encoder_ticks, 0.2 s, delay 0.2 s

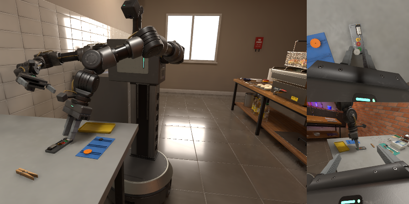R joints 67 68 -78 103 -10 30 -132, 571 -262 165, 38 91 -17, 87 -29 40, 110. L joints 100 -3 -123 64 -46 7 -36, 691 -14 30, 36 -20 -91, -36 -93 6, 30. Torso joints 635. Camera 1166 453 335, -92 -27 -28, -29 96 2
2806,2826,1161,3225,1933,2394,546,110,3187,2009,653,2773,1530,2123,1643,30,635

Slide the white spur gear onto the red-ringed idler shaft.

2806,2826,1161,3225,1933,2394,546,110,3178,2007,650,2767,1535,2118,1640,30,635
